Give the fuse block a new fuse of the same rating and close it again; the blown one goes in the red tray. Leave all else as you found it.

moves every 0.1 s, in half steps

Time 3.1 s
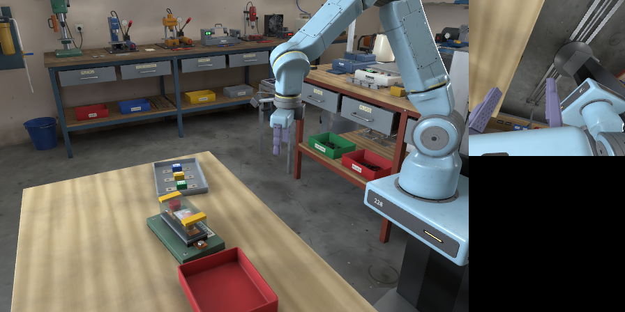C525 R529592469499600503538498593072e594497495

hold
B500495500
B500483500
B500468500
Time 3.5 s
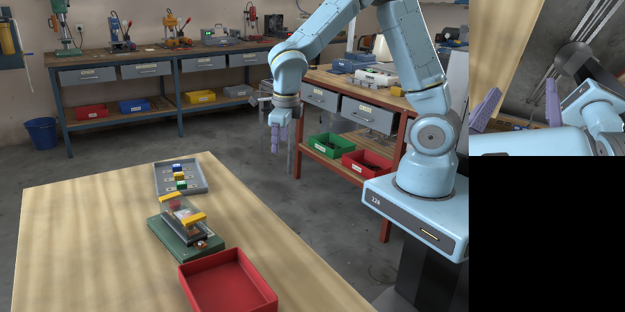C525 R527592473498600503538498593072e592497498

B500455500
B500449500
B500449500
B500456500
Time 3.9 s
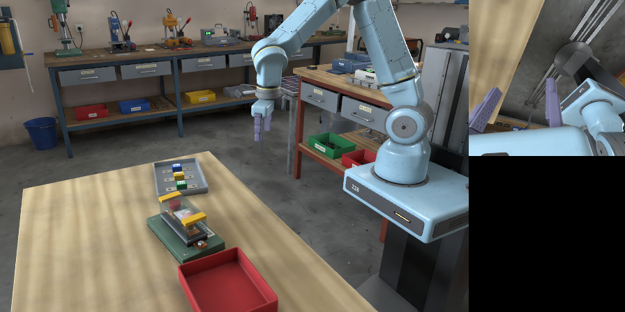C525 R518592494499600503538498593072e583497517

B500469500
B500485500
hold
hold
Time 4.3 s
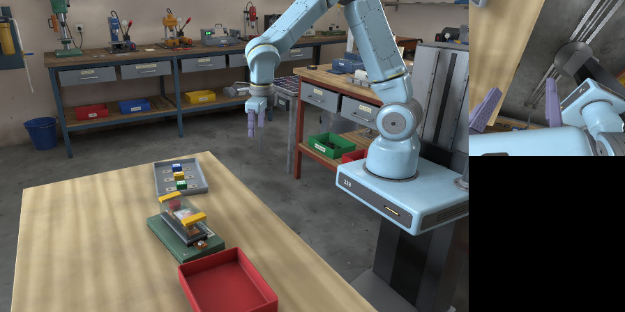C525 R515592499499600503538498593072e580497525

hold
hold
hold
R485504479503504505500
